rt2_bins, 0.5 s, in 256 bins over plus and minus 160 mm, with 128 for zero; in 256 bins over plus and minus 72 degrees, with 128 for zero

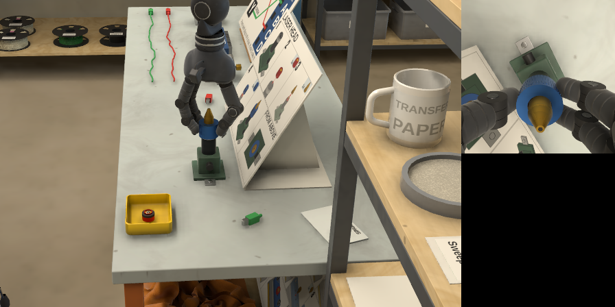R 734 -409 116, 0 0 -100, -75 67 0, 32, tips 0 -28 177, 15 27 178, -15 26 178. Camera 348 -1838 849, 26 84 -48, 96 -28 2

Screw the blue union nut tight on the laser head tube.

0 126 127 128 128 128 35 226 128 128 128 128 128 128 128 128 128
